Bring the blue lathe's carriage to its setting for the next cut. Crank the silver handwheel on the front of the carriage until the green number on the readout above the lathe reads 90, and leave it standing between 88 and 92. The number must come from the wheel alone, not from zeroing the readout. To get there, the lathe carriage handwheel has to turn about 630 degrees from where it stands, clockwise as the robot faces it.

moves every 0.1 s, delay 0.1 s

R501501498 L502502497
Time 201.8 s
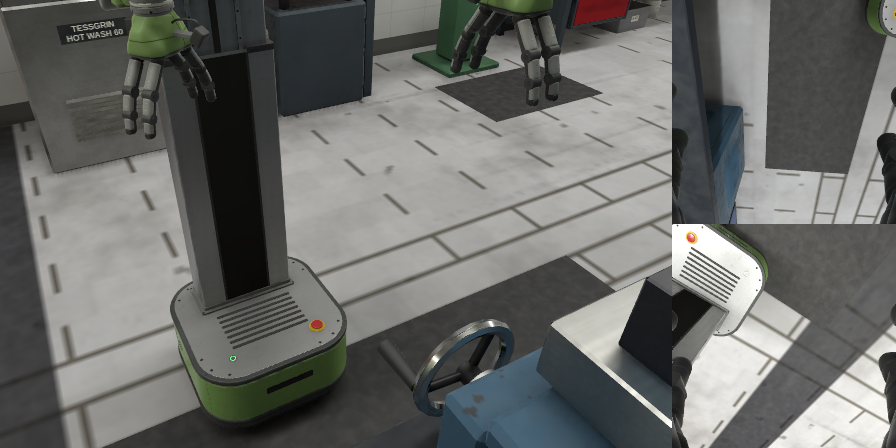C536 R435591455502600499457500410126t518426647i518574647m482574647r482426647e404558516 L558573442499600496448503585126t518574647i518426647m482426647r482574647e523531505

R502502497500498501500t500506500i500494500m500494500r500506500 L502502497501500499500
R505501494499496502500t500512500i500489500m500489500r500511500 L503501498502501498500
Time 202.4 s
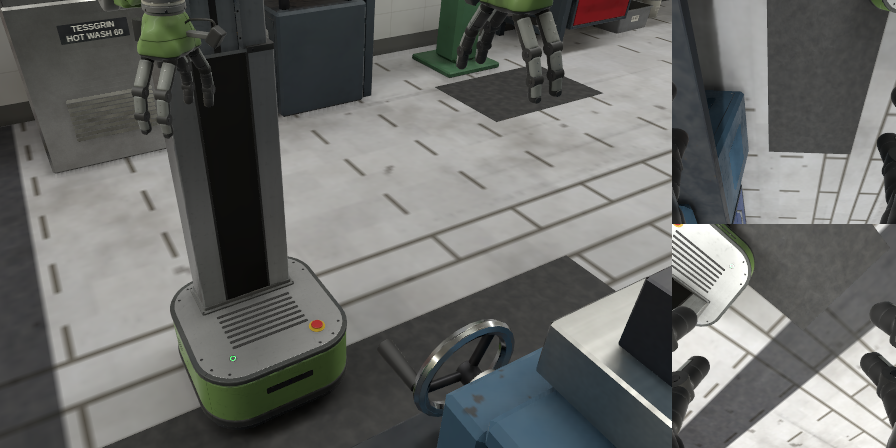C536 R440591450495600494479493402100t518441647i518557647m482557647r482443647e407558510 L561572444509599505453500588126t518574647i518426647m482426647r482574647e522529503

R522497476494474508500t500506500i500488500m500488500r500512500e508505489 L512498504511506489500e489498503
R523497475493473507500t500507500i500489500m500489500r500511500e502505498 L512498505511506488500e489500504
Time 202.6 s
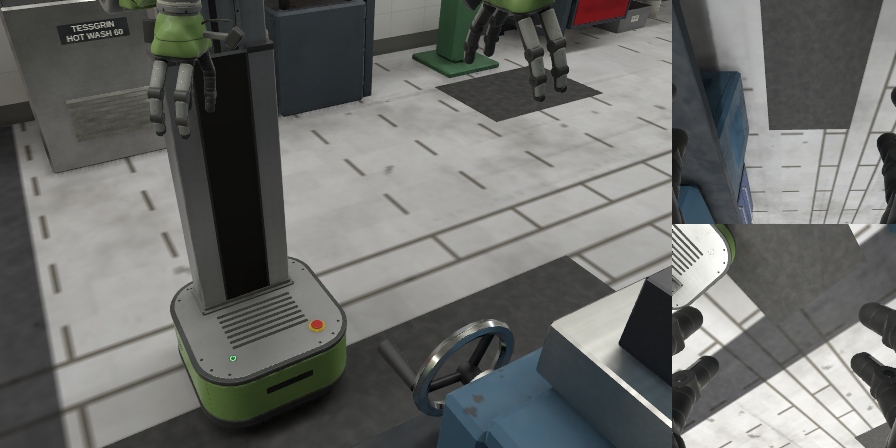C536 R444590446491599490494489401093t518443647i518552647m482552647r482448647e409558508 L563571446516598511456497590126t518574647i518426647m482426647r482574647e522529503

R524497475493473507500t500508500i500489500m500489500r500511500 L512498505511506488500e488500505
R525496475493474508500t500508500i500488500m500488500r500512500 L512496505511506488500e488501506
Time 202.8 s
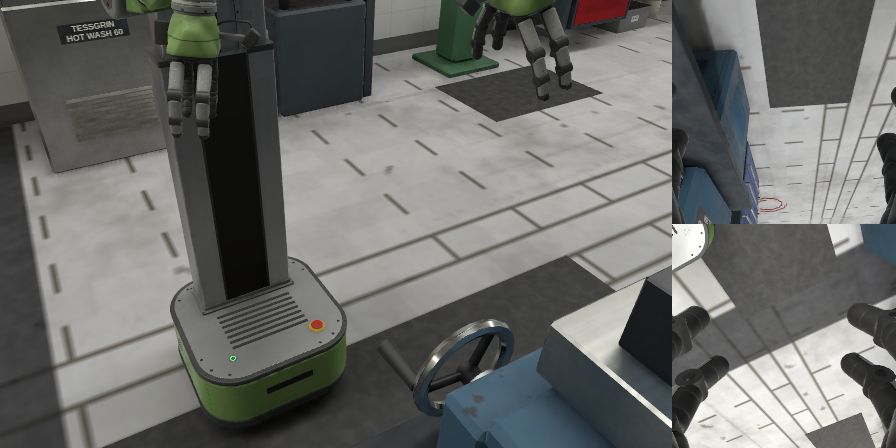C536 R448589441489598483515485402081t518448647i518545647m482545647r482455647e412559504 L565570448525595517459494591126t518574647i518426647m482426647r482574647e520529501

R525497475492474508500t500508500i500488500m500488500r500512500e501500501 L512499506511506488500e489505506
R526496475492473507500t500509500i500495500m500495500r500505500 L512498505511506488500e488506507
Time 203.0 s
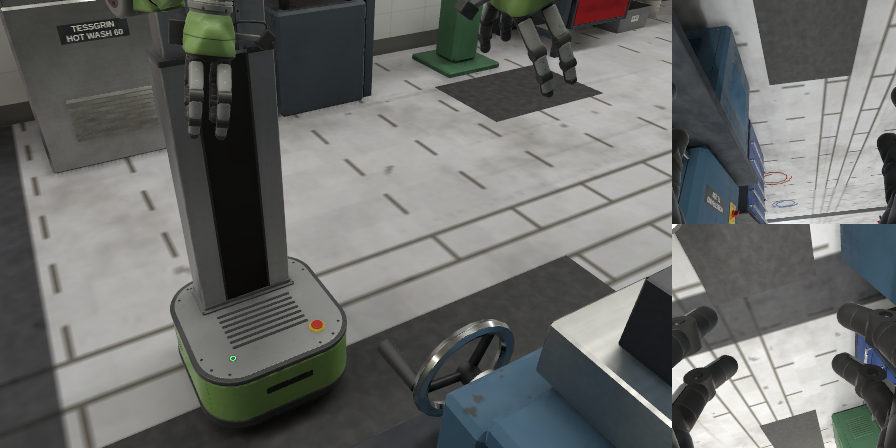C536 R453588436487596476535481408070t518453647i518539647m482539647r482461647e415557501 L568569450534591524463490592126t518574647i518426647m482426647r482574647e519529501

R526495474492474507500t500509500i500495500m500495500r500505500e499498503 L512497505511506488500e489508507
R526496474491474508500t500511500i500496500m500496500r500504500 L512499505511506488500e489511508
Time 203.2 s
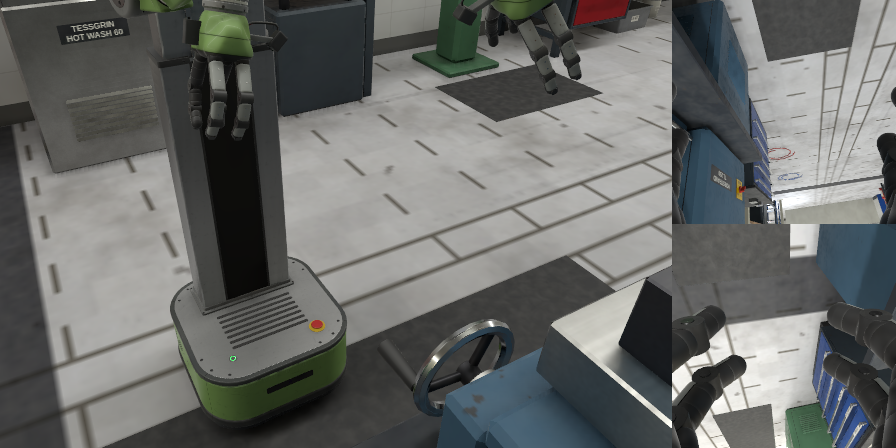C536 R459586430487594468553479418060t518458647i518535647m482535647r482465647e418557499 L570567452543586529466486593126t518574647i518426647m482426647r482574647e517531500

R527495474490474508500t500503500i500493499m500493499r500507499e499500505 L512499505511506488500e489510510
R527495474490474507500t500514497i500476493m500476493r500524493e496498507 L512498505511505488500e489509511
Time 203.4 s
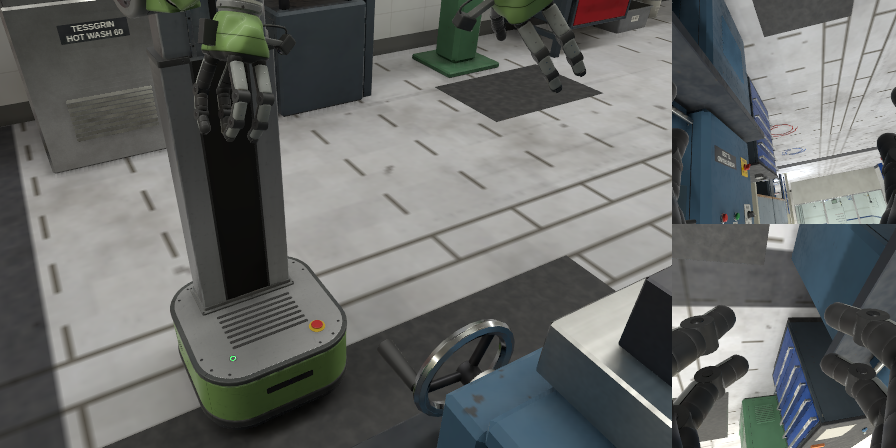C536 R464585425488590459570478432051t518465647i518532647m482532647r482468647e421556497 L573567454551579533469481593126t518574647i518426647m482426647r482574647e516533500

R527494474490474507500t500504500i500500499m500500499r500500499 L511498506511505488500
R527495474489475508500t500511498i500491498m500491498r500509498 L511500506511506488500
